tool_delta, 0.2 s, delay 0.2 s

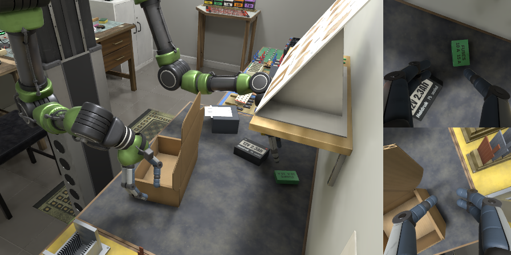R -101 559 522, 31 91 -26, -65 0 -76, 36, tips 0 -27 145, 12 26 147, -12 26 146. L 308 605 748, 35 93 -10, -21 -2 -98, 63, tips 0 41 145, 12 -39 147, -12 -39 147. Base. Camera 691, 1 57 82, 100 -3 0

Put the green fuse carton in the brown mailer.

R500500500500500500499t500500500i500500500m500500500 L523540546508485484501t500500500i500500500m500499500 B500500500
